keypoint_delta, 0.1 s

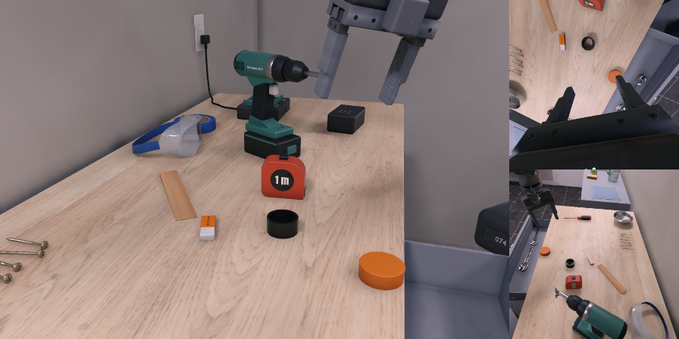R 118 107 508, -22 96 16, 93 17 31, 78. Camera 1244, 0 38 93, 100 1 0

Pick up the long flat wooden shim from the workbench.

R463521532516505511491496501
